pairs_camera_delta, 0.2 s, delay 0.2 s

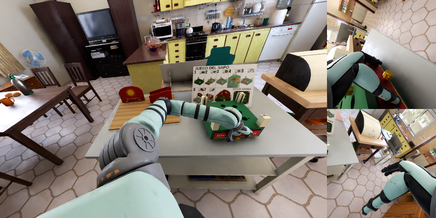R 400 13 -25, 12 77 63, 89 -36 27, 81, tips 13 -10 103, 18 89 104, 3 90 105. L 393 145 578, 14 57 81, -99 2 15, 81, tips 13 10 103, 17 -85 105, 4 -90 105. Base. Head 64 36. Camera 575, -12 -77 -63

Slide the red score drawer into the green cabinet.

R: position x=+0 y=+0 z=+0 | L: position x=+0 y=-6 z=+7 rotation rx=+0.1 ry=+0.0 rz=-0.1 thumb thumb_x=-2 thumb_y=+0 thumb_z=+0 index index_x=+0 index_y=-3 index_z=-1 middle middle_x=+0 middle_y=+1 middle_z=+1 | base forward=+0 left=+0 turn_left=+0.0 | head pan=-0.1 tilt=+0.0
